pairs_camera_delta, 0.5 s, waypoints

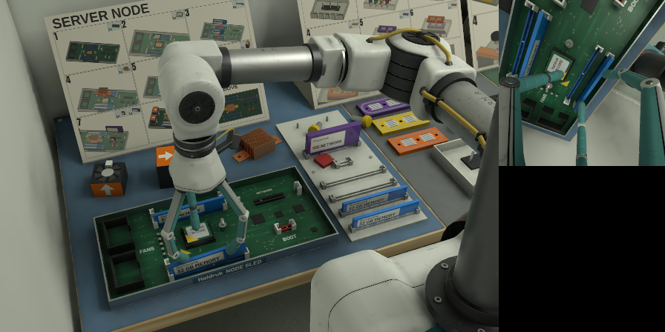R -78 128 888, -1 77 64, 33 60 -73, 72, tips 0 -42 199, 39 25 201, -34 19 199. Camera 1575, -2 -75 -66

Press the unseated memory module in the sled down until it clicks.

position x=+0 y=-10 z=-1 rotation rx=+2.3 ry=+0.5 rz=-1.7 grip=-2 thumb thumb_x=+0 thumb_y=+0 thumb_z=+0 index index_x=-9 index_y=-27 index_z=-5 middle middle_x=-10 middle_y=+9 middle_z=+5
